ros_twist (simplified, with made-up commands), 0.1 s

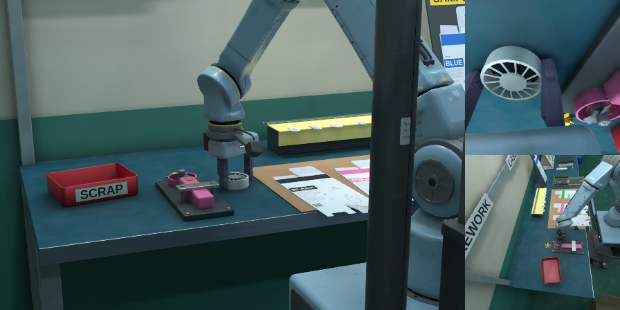R 489 212 15, 1 0 -100, -49 87 0, 63. Camera -804 646 434, 91 -32 -26, -33 -94 -1

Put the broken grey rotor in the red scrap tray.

twist: {linear: {x: -0.012, y: 0.008, z: 0.081}, angular: {x: 0.00, y: 0.00, z: 0.00}}
gripper: {position: 0.063}
